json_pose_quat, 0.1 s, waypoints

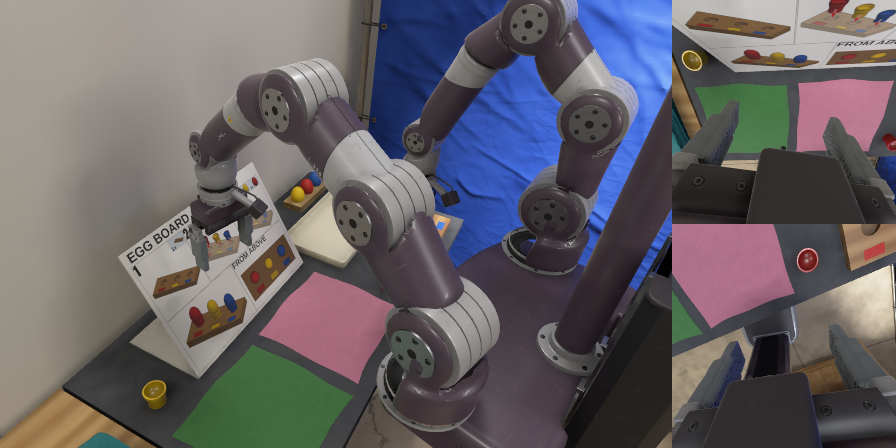R 315 -166 247, 0 0 -100, 0 -100 0, 94. L 534 144 255, 0 0 -100, 0 -100 0, 94. Base. Camera -79 578 864, 50 -63 -59, -76 -65 5
{"right": {"position": [0.315, -0.166, 0.247], "rotation": [0.000, -1.000, 0.000, 0.002], "gripper": 0.094}, "left": {"position": [0.534, 0.144, 0.255], "rotation": [0.000, 1.000, 0.000, 0.000], "gripper": 0.094}, "base": [0.000, 0.000, 0.000]}

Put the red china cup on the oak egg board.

{"right": {"position": [0.318, -0.171, 0.224], "rotation": [0.000, -1.000, 0.000, 0.001]}, "left": {"position": [0.534, 0.144, 0.254]}}
